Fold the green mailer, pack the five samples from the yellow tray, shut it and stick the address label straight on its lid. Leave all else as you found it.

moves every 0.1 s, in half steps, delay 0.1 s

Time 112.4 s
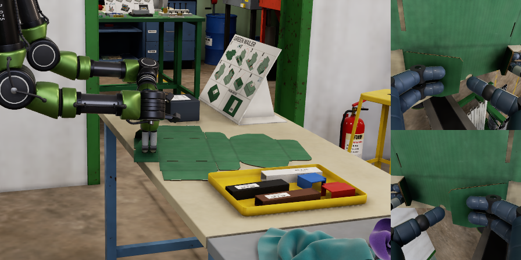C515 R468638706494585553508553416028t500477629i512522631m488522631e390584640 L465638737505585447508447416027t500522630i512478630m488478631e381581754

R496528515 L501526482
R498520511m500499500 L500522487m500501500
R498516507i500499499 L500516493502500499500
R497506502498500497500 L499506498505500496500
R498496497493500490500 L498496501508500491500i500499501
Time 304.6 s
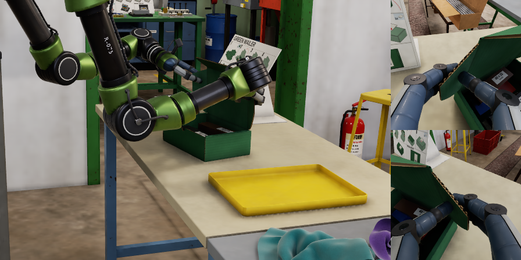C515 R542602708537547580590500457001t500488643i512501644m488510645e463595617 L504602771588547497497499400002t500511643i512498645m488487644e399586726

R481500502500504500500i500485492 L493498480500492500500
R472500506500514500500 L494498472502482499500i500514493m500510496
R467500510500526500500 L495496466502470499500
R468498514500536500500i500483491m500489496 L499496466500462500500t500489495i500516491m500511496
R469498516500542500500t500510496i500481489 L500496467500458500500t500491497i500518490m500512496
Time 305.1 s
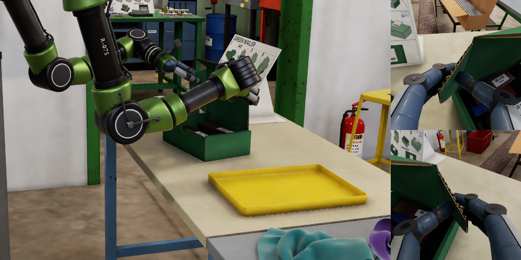C515 R539602709545548575586500448000t500491642i512502645m488509644e458596615 L503602768588547508510500400000t500507641i512496646m488487644e395590720

R473498518500544500500 L504498469500456500500
R476500518502544499500i500479488m500493497 L507500472502456499500t500492497i500520489m500509497
R477500520502544499500 L511500472500454497500
R478500524500544500500 L513498470500456497500
R476502525502536499500i500478487m500496498 L512498466500464497500i500522488m500506498
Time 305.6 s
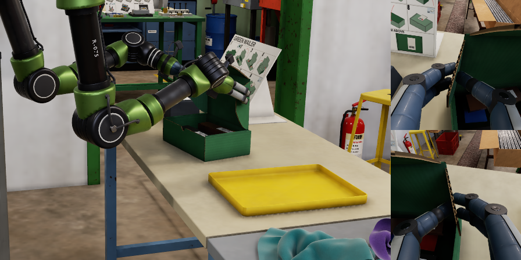C515 R535602712570548554561500421000t500490642i512503646m488506643e446598611 L504602763578547540546500411000t500507642i512494646m488491644e386596704

R473504528502526496500 L510500467500474497500
R470508520504514495500 L503504468502484496500i500523487m500504499
R467512510505506494500i500479488m500498500 L493510468504494492500
R466518498505500494500 L482514469506500491500t500490495m500502499
R466524491506498491500i500478488m500500501 L476518471507502490500i500522488m500501499
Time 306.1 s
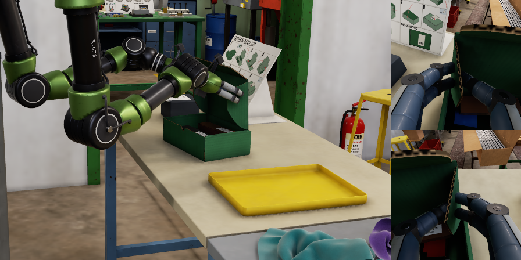C515 R530603714578543545550501413000t500489643i512506646m488505643e442599609 L503603759574543551557499418000t500508643i512492647m488493644e381598698

R466528488506498491500 L475522474506502491500
R468530487506498491500 L476526475506502491500i500525487
R470534487504496492500t500510496i500477488m500494496 L476528478506504491500i500526486
R472536486504496492500 L476532481506504491500i500525487m500500501
R476538485504496492500i500476487 L477534482506504491500i500524488
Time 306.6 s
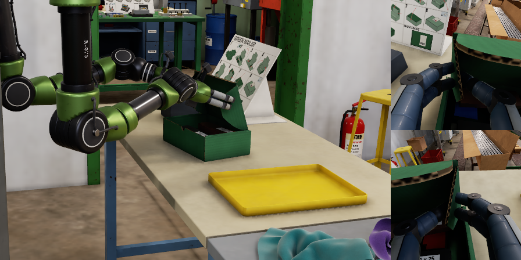C515 R524607710581534548550502413000t500488644i512506646m488503642e435599601 L497607755578534553557498418000t500508643i512492646m488493643e373599693

R478540484504498492500t500511495i500474485m500497499 L478534484505502494500t500491495i500524487m500505497
R481540484504498492500 L480536487505502494500i500525486
R485540486504498492500 L480536490505502494500i500526486m500505497
R488540484504496492500 L481536492506504491500t500490495m500503499
R491538484504496492500 L481534494506504491500
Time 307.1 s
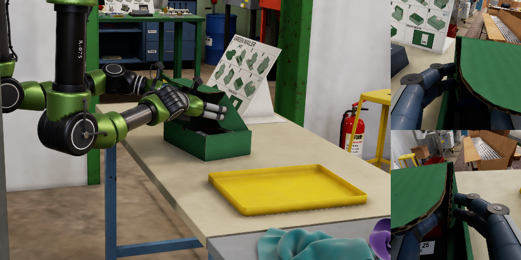C515 R520614707583526550551503414000t500488644i512503644m488503642e431598595 L492613753580526554556497417000t500510643i512494645m488495642e367599689

R493530488504498495500 L486526495
R495520494 L492516496
Lt500489495i500522488
Ri500479488
hold
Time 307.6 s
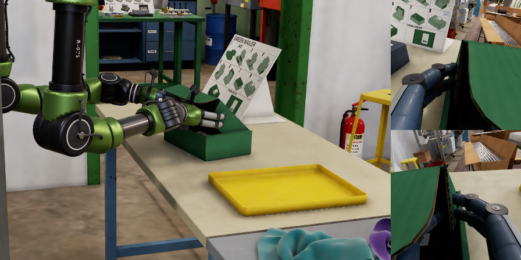C515 R520617705583522550551503414000t500488644i512502644m488503643e430598594 L490616753581523554556497417000t500510643i512496645m488494643e365599688

Rt500511495i500482490
Rt500504498i500492496m500499499
Rt500499500i500501500m500501500
Rt500498500i500502500m500502500
Rt500497500i500502500m500503500
Rt500496500i500502499m500504500
Rt500489501i500516501m500514502
Rt500481501i500526501m500521503
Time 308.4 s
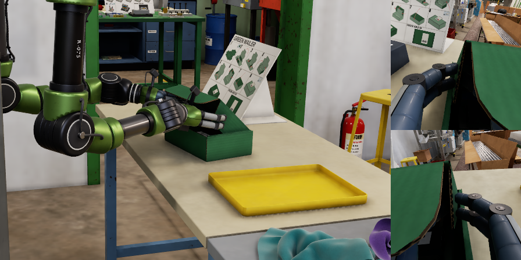C515 R520618705583523551551503414006t500484644i512507645m488507643e430598594 L490616753581523553556497417000t500510643i512496645m488494643e365599688

Rt500475501i500536500m500532502
Rt500472500i500531500m500533501
Rt500474500i500525500m500529500
Rt500485500
Rt500494500m500508500
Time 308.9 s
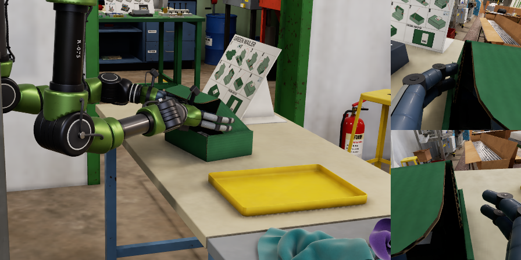C515 R520618705583523551551503414088t500446646i512551646m488550646e430598594 L490616753581523553555497417000t500510643i512496645m488494643e365599688

hold
hold
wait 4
R484498492
R467500482
R459500468498496501500
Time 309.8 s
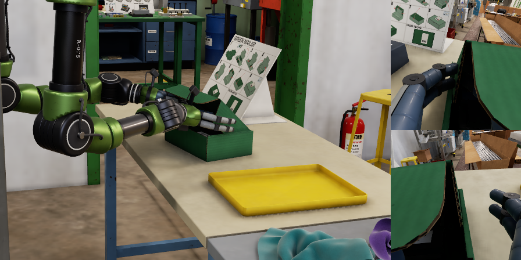C515 R517618704583523551551503414095t500443646i512555646m488555646e429598592 L490616753581523553555497417000t500510643i512496645m488494643e365599688

R468500457497490502500
R496496441492478506500
R525490426487464510500
R549478428482454516500
R562468439475452524500
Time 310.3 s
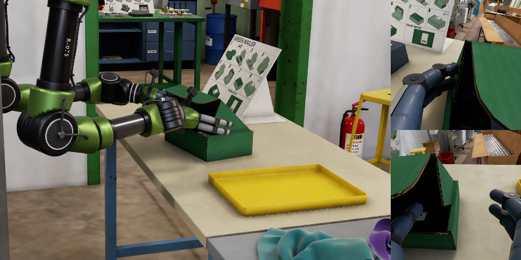C515 R517617692571532563567501426095t500443646i512555646m488555646e421597591 L490616753581523553555497417000t500510643i512497645m488494643e365599688

R571458465466460531500 L500502497
R574452489456470535500
R576446518452482539500
R576444541450490540500
R566452558463492540500
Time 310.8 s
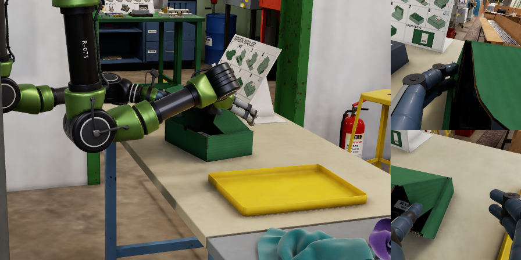C515 R531609690545562564581501442095t500443646i512555646m488555646e441599606 L490616753581523553555497417000t500510643i512497645m488494643e365599688

R553468568481486542500
R541494574504480542500
R531512579521474544500
R525526581532472546500
R522528583536472545500
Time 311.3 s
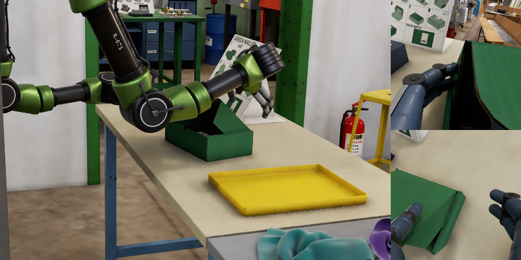C515 R541607708509574567585529456095t500443646i512555646m488555646e476589624 L491616753581523553555497417000t500510643i512497645m488494643e365599688

R511530584534478539500
R496532585528482531500
R473536585518488521500
R455538584
R448536571
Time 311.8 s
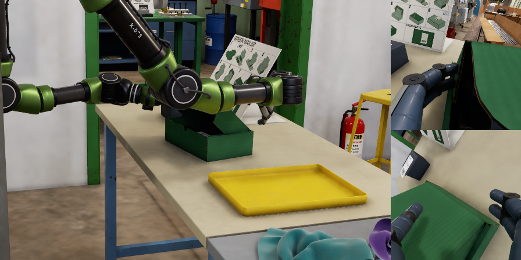C515 R539614727484559579580554476095t500443646i512555646m488555646e489578635 L491616753581523553555497417000t500510643i512497645m488494643e365599688

R452532556
R462526539
R468522524502500499500
R476516511502498496500
R478512501502496493500
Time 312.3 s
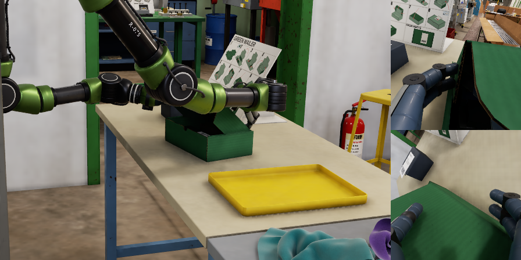C515 R531620736484559579580554476095t500443646i512555646m488555646e486579638 L491616753581523553555497417000t500510643i512497645m488494643e365599688

R485506496500496493500
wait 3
Lt500490496i500518490
Lt500496498i500508496m500501499
Lt500501500i500499500m500499500
Lt500502500i500498500m500498500
Lt500503500i500497500m500497500
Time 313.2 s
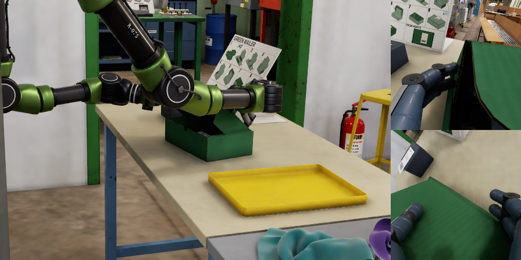C515 R529621736485559579583551478095t500443646i512555646m488555646e484580638 L491617753581523553555497417001t500512644i512494645m488492643e365599688

Lt500503500i500497500m500496500
Lt500502500m500497500
Lt500501500i500498500m500499500
Lt500502501i500493501m500497502
Lt500503501i500492501m500496502
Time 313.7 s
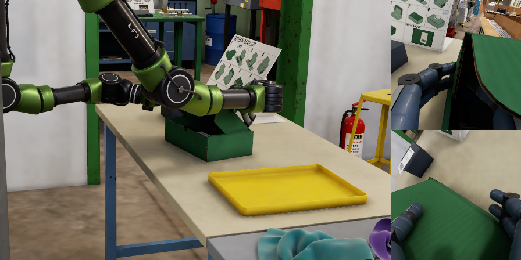C515 R529621736485559579583552477095t500443645i512555646m488555646e484580638 L491617753581523553555497417007t500515644i512491645m488489643e365599688

Lt500503501m500495502
Lt500502501i500496501m500496502
hold
L486500488
L469504476
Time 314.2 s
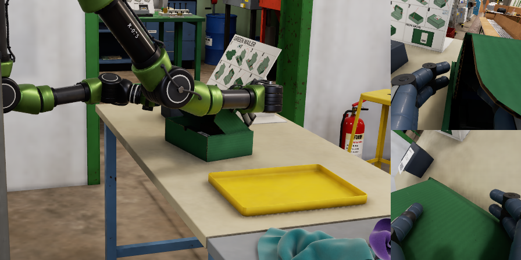C515 R529621736485559579583552477095t500443645i512555646m488555646e484580638 L491617753581523553555497417017t500518645i512483647m488483646e365599688

L454506472500504500500
L447506480500508503500
L441498511499522508500
L438492547498538514500
L437478567494548522500
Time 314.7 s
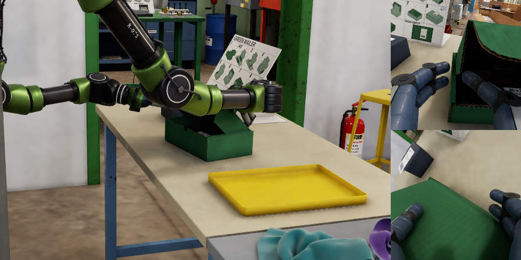C515 R529621736485559579583552477095t500443646i512555646m488555646e484580638 L481617750585526546548498412018t500518645i512483647m488483646e359598683

L442466566492552529500
L456440545490546537500
Rt500501500 L473416520491536542500
L494400489492522543500
R498498497502500499500 L511398464493510540500
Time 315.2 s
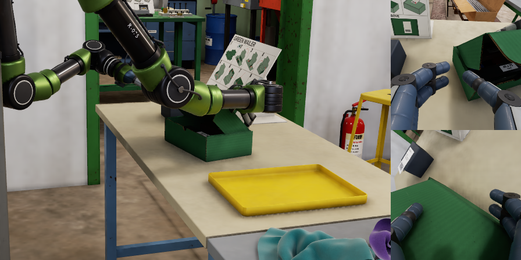C515 R529621736484559579583552477095t500443645i512555646m488555646e484580638 L471607759586548514517500401018t500518645i512483647m488483646e372599696

L531420434496500531500
L546450408497492522500
L557476390498486514500
L561490385497482510500
R501500494 L560502393499480506500
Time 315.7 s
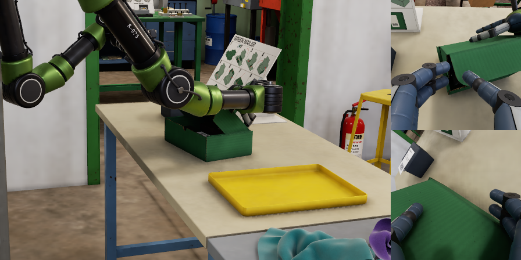C515 R529621736485559579583552478095t500444645i512555646m488555646e483580637 L480594743574565515520500402018t500518645i512483647m488483646e378598700

R501500492500500500500 L555516404500478503500
R503500490 L544526425500482500500
R500498493 L531530444500486497500
R498498494499498498500 L518530461
R496500495499498496500 L513530470499498496500
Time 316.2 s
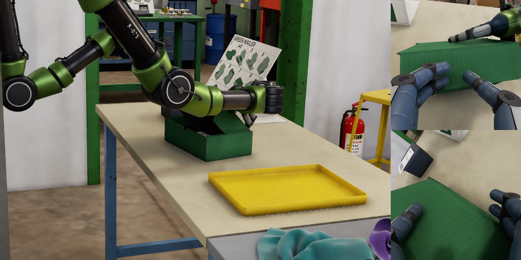C515 R529622735485559579583552477095t500444645i512555646m488555646e484580637 L490598725570567525534500406018t500518645i512483647m488483646e376599694

R496500498 L508528474499500496500
R496500498499498496500t500499500 L508528477501500494500
R496500498500498497500 L507528480
R496500498500496497500 L505530484502500496500
R496500498500498497500 L504532489502500493500
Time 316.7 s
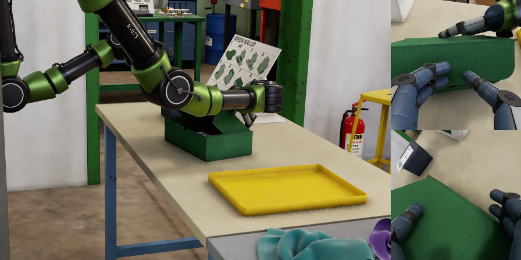C515 R529622734485560579584550478095t500443645i512555646m488555646e483581637 L492605720572565526534500406018t500518645i512483647m488483646e372599691

R497498500499498496500 L505534496503500490500
R496498498499498496500 L506536501504502489500
L507536502504502489500
R496500498502498496500 L509536506503500488500m500499501
R499500498502498496500 L510534507503500488500
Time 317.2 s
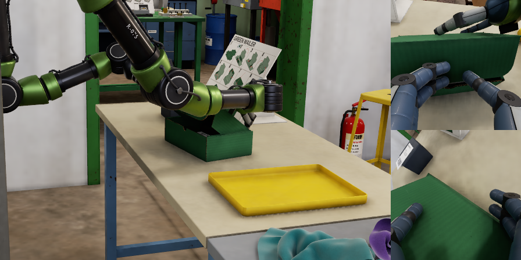C515 R529622734485560579586547480095t500443645i512555646m488555646e483581637 L494613720576558528534500406017t500518645i512484646m488483646e367599689

R496502498501496494500 L514534509
R496502498499496496500 L517532510502500496500i500497501
R496502498499498496500 L514522509500500497500
Rt500501500 L509512506i500495502m500501499
hold
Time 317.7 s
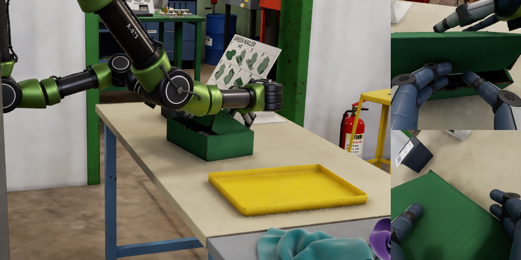C515 R529622734486560579588544482096t500443645i512555646m488556646e483581637 L496618721579554529534500406017t500518645i512486645m488482647e367599689

Rt500501500 Li500493503
hold
Rm500498501 Lt500502500i500491503m500498500
R499502498499500496500 L501504502500502500500i500490503
R500504497498500491500 L501512504500504500500i500489503
R500506497498498487500 L500516503500506500500i500489503
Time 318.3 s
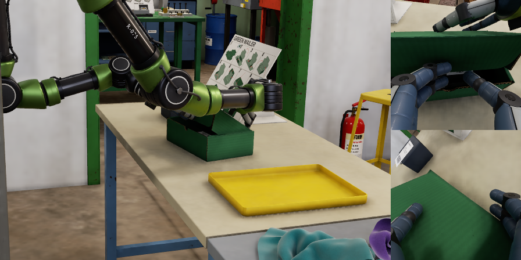C515 R529622734487560579588543482096t500443645i512555646m488556647e483581637 L497619721579554528533500406019t500520645i512484645m488482646e367599689

R499508496496498485500 L498516504i500489504
R498510497494496482500t500503501 L494510499
R495510496494494482500m500501499 L492506499
R493512498493494480500t500505501 L489502496
R492514496492494479500t500506501 L485500494
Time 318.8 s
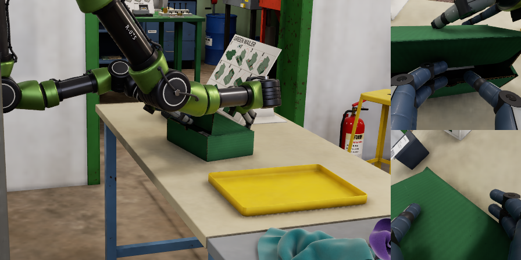C515 R529623734491563577592535483098t500440645i512555646m488555647e482582637 L495622721580555526531500405023t500520645i512479648m488481646e366599689

R492514496490494480500 L487498492i500496501
R492516496489494478500t500507501 L487494492i500498500
R493516498488494481500t500508501 L476484498
R495516496490494483500 L462470506i500499500
R496512498490496483500t500507501 L450462520496496498500i500499500
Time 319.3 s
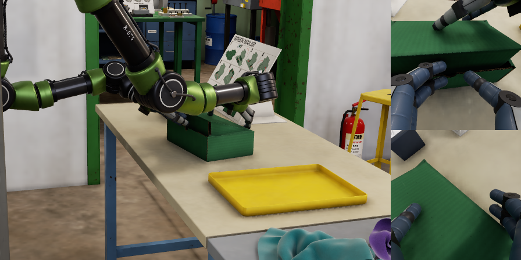C515 R528625733496569573597521485095t500443645i512555646m488556646e479583637 L491622719580554526532500405024t500520645i512477648m488481646e361599687

R497506500491496484500 L442462533490490497500i500503499
R496506498491498484500 L437468557481478492500i500504498
R496506498492498486500t500504501 L437472579472468486500i500504499
R499506498492500489500 L436476598464458482500
R499506498493500490500t500502500 L437478607460454480500
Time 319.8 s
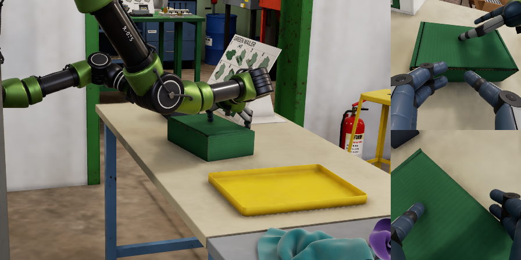C515 R527626733501573569598511486093t500446646i512555646m488556646e478584637 L479615729579554529541489410022t500520645i512480647m488481646e356598682

R500504497494500492500t500501500 L438478611459452478500
R499504498494500492500 L439480613459452476500
R499506498t500501500 L446484618458452474500
L453490620457454472500
L465496626458458471500
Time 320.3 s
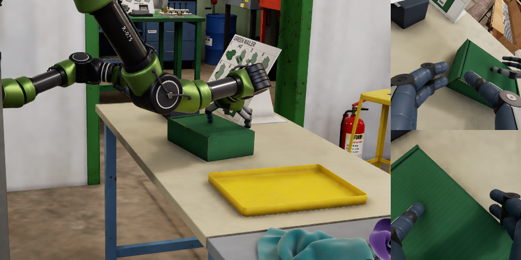C515 R527626733505575566599506485094t500445646i512555646m488556646e477584638 L466611753576552539563454437021t500520645i512481647m488481646e357597677

Rt500501500 L474502629458462471500
L484506632458466471500
Rt500500501 L488510631457468470500
L491510632457470470500
L490512630457472470500
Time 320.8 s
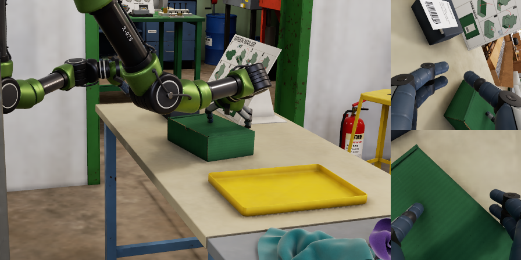C515 R527626733505575566599507485094t500444646i512555646m488556646e477584638 L460612785576548544561423479021t500520645i512481647m488481646e368599689

L491510632457474470500
L491510629457476470500
L493506595469482478500
L497504550483488488500
L498500514
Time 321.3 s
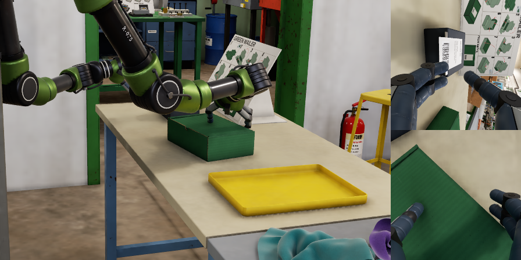C515 R528626733504575566599507486094t500444646i512555646m488556646e477584637 L458614811579545543544411513021t500520645i512481647m488481646e374598705

R498508497498500497500t500499500 L500498500500498500500
hold
hold
R496508498
Rt500499499
hold
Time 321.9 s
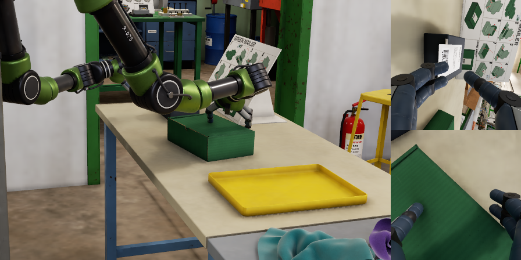C515 R528627733505575565599507485095t500444645i512555646m488556646e477584638 L458614812578545543543411515021t500520645i512481647m488481646e374598705

L500500497
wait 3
R499490498 L504530499505500486500t500505500i500495500m500495500
R502472499t500499501 L510560503508500471500
R503456500496502498500 L514576505511500462500
R504452499494508502500 L514568509512498463500
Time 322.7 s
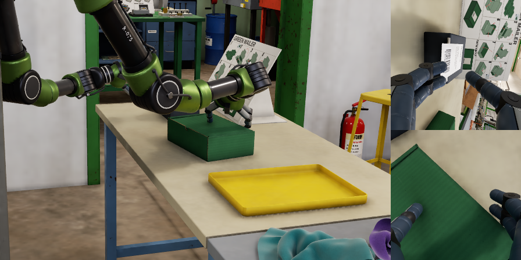C515 R528625733505576565599506485096t500443645i512555646m488556646e477584638 L460619812581539544537408513028t500524645i512478647m488478646e375597707

R505458494489520506500t500501500 L520546510511498474500i500499500
R505464486482530509500 L528524511
R504468482477538512500 L536506511
R504470479475542514500 L536502511
R505472476474544515500 L525500506
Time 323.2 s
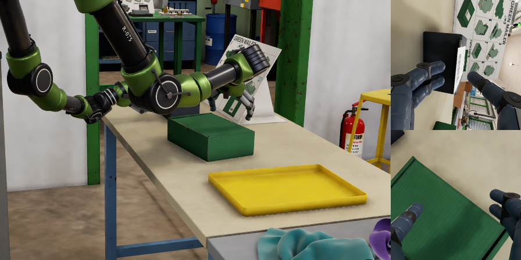C515 R529617732511583555595508469095t500444646i512555646m488556646e476584638 L465628815586521546520402507031t500525645i512476647m488476646e381594718

R505472476474546515500
R506472478472546516500
R504472479472546516500
R506472478472546516500
R506474478472546513500
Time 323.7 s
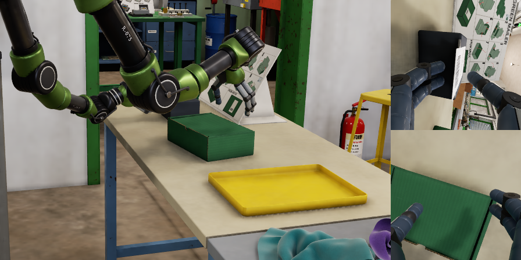C515 R531611726516594529575508434095t500444646i512555646m488556646e475583640 L468628816586521546520402507031t500525645i512476647m488476646e383593720

R506472478472546513500
R504474479474544515500
R504482485483530510500
R503490490491516504500
hold
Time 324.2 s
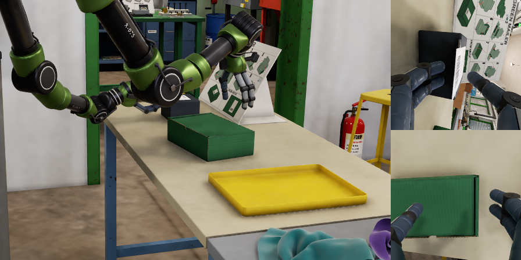C515 R532606722512599508551501414095t500444646i512555646m488556646e477580644 L468628816586521546520402507031t500525645i512476647m488476646e383593720

hold
hold
Lt500496500i500505500m500504500
Lt500495500
Lt500495500i500505500m500504500
Lt500495500i500506500m500504500
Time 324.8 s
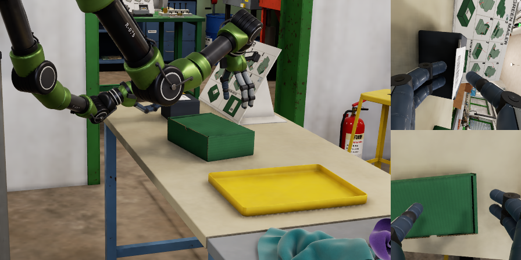C515 R532606722512599507550500413095t500444646i512555646m488556646e477580644 L468628816586521546520402507024t500521645i512480647m488480646e383593720

Lt500495500i500505500m500504500
Lt500495500i500506500m500504500
Lt500495500i500506500m500504500
Lt500495500i500506500m500504500
Lt500495500i500506500m500504500
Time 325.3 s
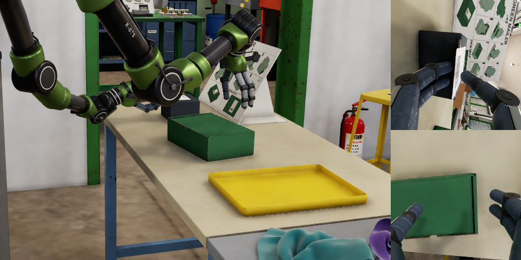C515 R532606722512599507550500413095t500444646i512555646m488556646e477580644 L468628816586521546520402507012t500515645i512487647m488485646e383593720

Lt500495500i500506500m500505500
R499498498 Lt500495500i500505500m500505500
Lt500495500m500505500
Lt500501500i500501499m500505500
Lt500501500m500505500
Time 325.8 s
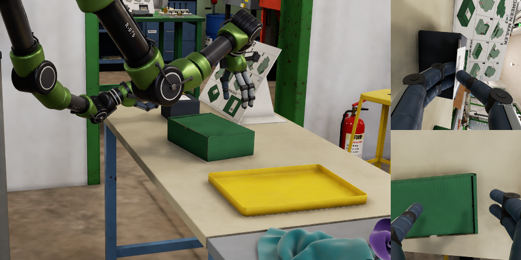C515 R532606722512599507550500413095t500444646i512555646m488556646e477580644 L468628816586521546520402507000t500508646i512493648m488491647e383593720

Lt500495498i500506498m500502499
Lt500489496i500508498m500503498
Lt500487494i500510496m500505496
hold
Lm500506497
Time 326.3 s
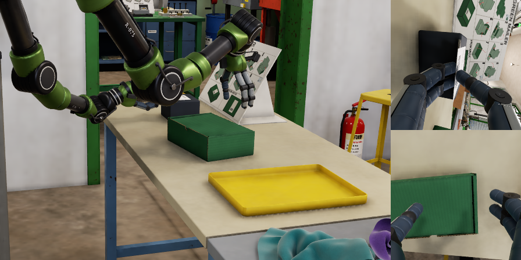C515 R532606722512599507550500413095t500444646i512555646m488556646e477580644 L468628816586521546520402507000t500507645i512494647m488494646e383593720

Li500510496
hold
hold
hold
Rt500504500i500495500m500495500 L498486497
Rt500512500i500487500m500487500 L495472496
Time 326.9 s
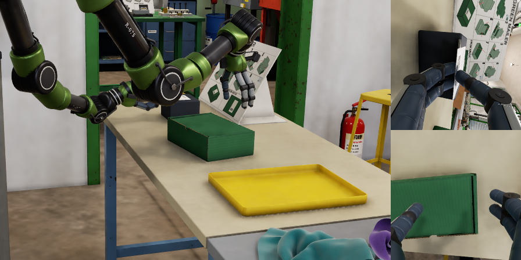C515 R532606722512599507550500413095t500444646i512555646m488556646e477580644 L468628816586521546520402507000t500507645i512494647m488494645e383593720

Rt500512500i500487500m500487500 L491454494
R499498498t500511500i500487501m500487501 L487438492498500501500
Rt500512500i500487501m500487501 L485424494
Rt500512500i500488500m500488500 L487416492500500503500
Rt500512500i500488500m500488500 L492418483499498506500
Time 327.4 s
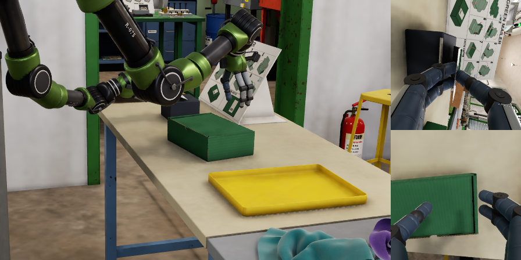C515 R532606722512599507550500413058t500461646i512536647m488536647e477580644 L466617815586522546521403508000t500507645i512494647m488494646e379596712

Rt500512500i500487500m500487500 L498424471498498507500
Rt500512500i500488500m500488500 L513442443497496510500
Rt500504499i500497499m500497499 L523460418497496512500
R499498498t500511497i500492498m500492498 L534476395495494516500
Rt500503499i500498499m500498499 L539482386493494518500
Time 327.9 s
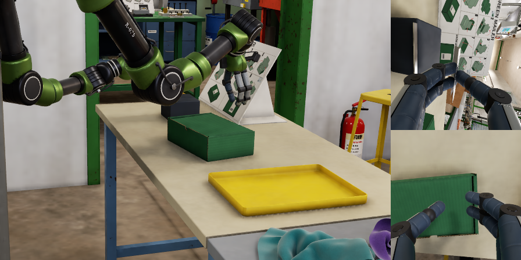C515 R532606722512599507550500413028t500476646i512521647m488522647e477580644 L468604807583529547527404510000t500507645i512495647m488493646e375598703

Rt500509497i500492498m500492498 L543486380494494515500
Rt500499502i500500501m500500501 L543488380494494515500
Rt500503500i500498500m500498500 L545490379494496512500
Rt500496502i500503501m500503501 L543488380494496512500
Rt500498501i500502501m500501501 L546490381494496509500
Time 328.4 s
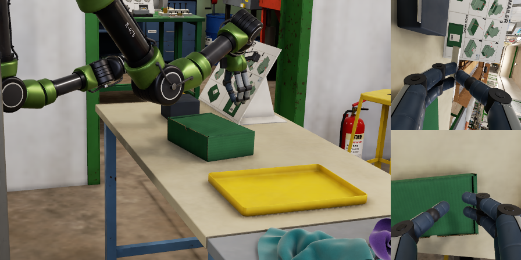C515 R532606722512599507550500413017t500483644i512517646m488517646e477580645 L478602779576542549539409517000t500507645i512495647m488493646e366599688

L550492383494496509500
L557496385496496508500
L561498387498496507500
R498500501 L565500389499496506500i500510495
L566502391498496504500
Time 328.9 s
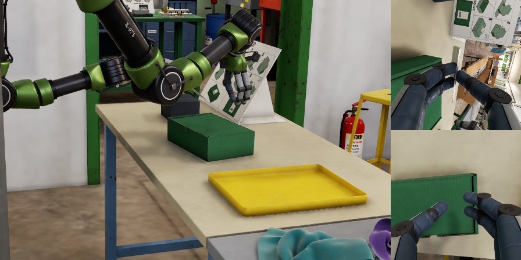C515 R532606722512599507550500413021t500480646i512519647m488519647e478580645 L490601754571549551544413522000t500507645i512495647m488493646e364599688

L569502391500494503500
R499498498 L568504394498492501500
L563508403500490500500
L552516416500492500500
L536530441502494499500
